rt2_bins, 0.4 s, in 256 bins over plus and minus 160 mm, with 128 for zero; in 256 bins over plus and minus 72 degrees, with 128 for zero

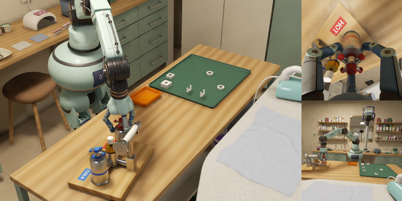R 532 -382 113, 0 0 -100, 89 46 0, 56, tips 0 -36 147, 31 18 147, -31 18 147. Base. Camera 1329 -1264 996, -51 67 -54, 81 59 -2

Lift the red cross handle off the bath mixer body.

0 128 128 128 128 128 128 191 128 156 113 95 109 105 160 109 106 128 128 128
